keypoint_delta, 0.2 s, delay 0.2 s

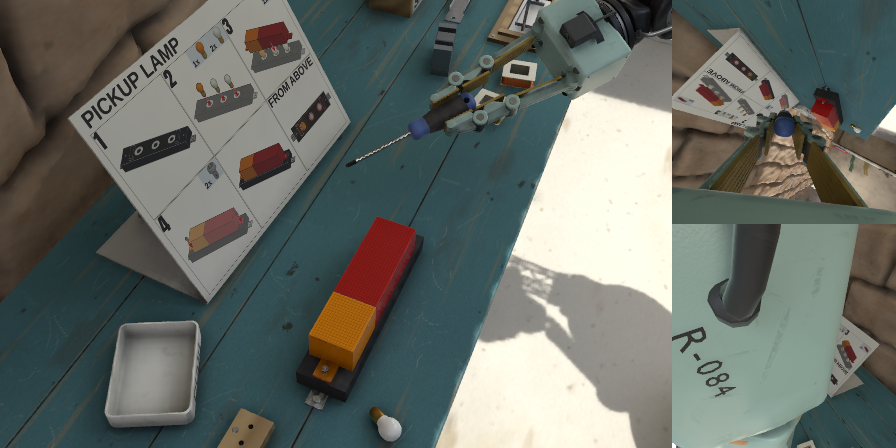R 166 653 800, -88 27 -38, 46 36 -81, 30. Camera 801, 0 75 67, 100 0 0

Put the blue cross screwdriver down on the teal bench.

R508545479508530528469496571
